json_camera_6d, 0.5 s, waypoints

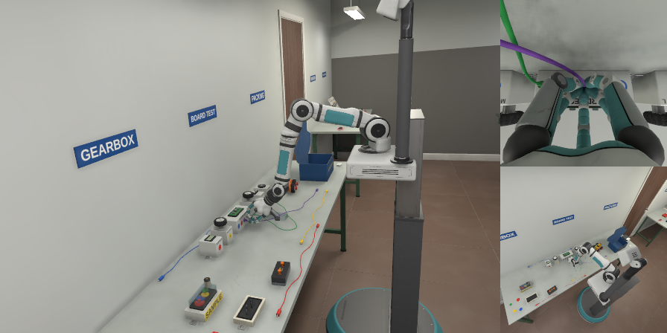R 1 278 1906, -60 66 46, -79 -39 -47, 6, tips 0 -12 146, 13 -2 146, 7 8 144, -6 9 144, -9 -3 144. Base. Camera 843, -8 -96 -28
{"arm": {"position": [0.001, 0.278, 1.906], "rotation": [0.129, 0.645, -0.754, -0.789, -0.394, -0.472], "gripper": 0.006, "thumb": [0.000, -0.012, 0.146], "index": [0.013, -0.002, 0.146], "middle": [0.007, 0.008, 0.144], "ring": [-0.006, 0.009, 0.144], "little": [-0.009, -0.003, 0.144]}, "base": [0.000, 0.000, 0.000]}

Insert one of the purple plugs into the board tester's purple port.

{"arm": {"position": [-0.008, 0.275, 1.910], "rotation": [0.129, 0.644, -0.754, -0.790, -0.393, -0.470], "gripper": 0.000, "thumb": [0.000, -0.001, 0.139], "index": [-0.004, 0.001, 0.136], "middle": [-0.002, -0.003, 0.136], "ring": [0.002, -0.003, 0.136], "little": [0.004, 0.001, 0.136]}, "base": [0.000, 0.000, 0.000]}
